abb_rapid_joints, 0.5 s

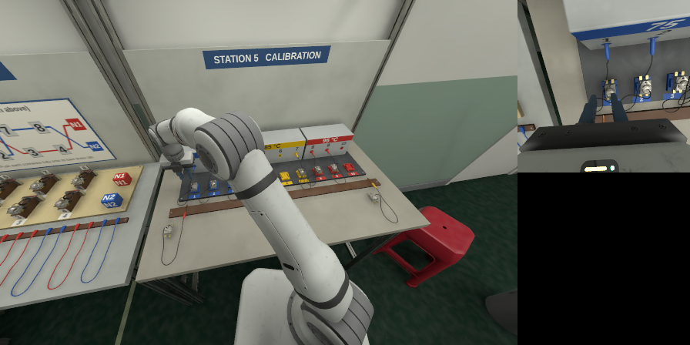R joints -52 41 76 -3 60 40, 467 508 99, 7 2 -100, 24 -97 0, 25. Torso joints 405. Base. Head 5 46. Camera 4 157 637, 69 6 -72, 9 -100 0
MoveAbsJ [-52.2,40.8,75.7,-2.9,60.1,39.8], vmax, fine, tool0;
g_MoveTo 25.2;
Set_torso [405.1];
Set_base [0.0,0.0,0.0];
Set_head [5.1,46.3];

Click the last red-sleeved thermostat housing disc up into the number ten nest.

MoveAbsJ [-61.4,34.1,88.4,-1.1,56.6,52.2], vmax, fine, tool0;
g_MoveTo 40.0;
